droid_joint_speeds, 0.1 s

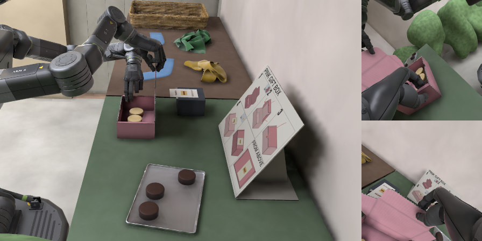R joints 114 13 -82 85 52 -90 74, 631 0 245, 24 -3 -97, 97 -9 24, 1, tips 15 38 125, 24 54 126, 7 54 126, -10 40 66, -21 39 59. L joints 67 37 -42 81 107 -82 -61, 540 134 56, -2 -30 -95, 6 95 -31, 5, tips 15 -35 124, 24 -55 126, 6 -56 125, -10 -40 65, -22 -39 59. Torso joints 165. Base. Camera 517 -1250 760, 15 85 -50, 99 -14 6

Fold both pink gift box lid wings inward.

[0.00, 0.00, 0.00, 0.00, 0.00, 0.00, 0.00, 1.00, 0.017, 0.127, -0.048, -0.012, -0.028, -0.021, -0.005, -0.057, -0.021, 0.001, 0.006, -0.015, 0.007, 0.000, -0.011, 0.00, 0.00, 0.00, 0.00, 0.00, 0.00, 0.00, 1.00, 0.009, -0.039, -0.026, -0.004, 0.026, -0.015, -0.006, 0.029, -0.013, 0.000, 0.000, 0.000, 0.005, -0.009, -0.016, 0.000, 0.000, 0.000, 0.00]
